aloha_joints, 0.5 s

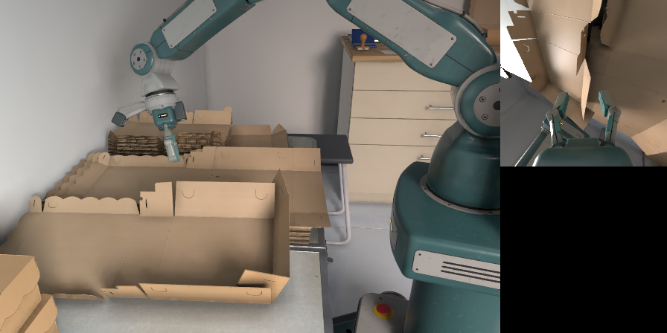R joints -1 51 75 19 76 146, 573 72 153, -34 31 -89, 37 -82 -43, 45. Base. Camera 153 751 499, 32 -85 -43, -94 -35 -2
[-0.014, 0.887, 1.302, 0.334, 1.324, 2.549, 0.64, 0.000, 0.000, 0.000]

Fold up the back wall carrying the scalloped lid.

[-0.059, 0.994, 1.155, 0.290, 1.397, 2.742, 0.64, 0.000, 0.000, 0.000]
